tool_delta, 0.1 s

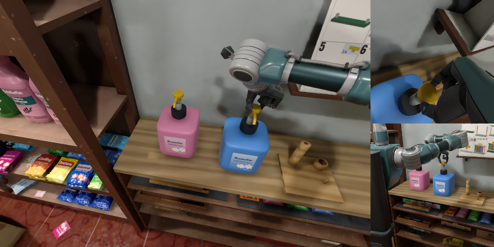R 227 374 443, 1 100 5, 89 -3 45, 17, tips 17 24 124, 15 69 125, 7 45 63, -10 43 56, -22 42 51. Base. Camera 651, 0 71 71, 100 0 0

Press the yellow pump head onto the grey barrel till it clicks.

R499500511501499499485t503537484i506463483m500499501r500500500l500500500 B500500500
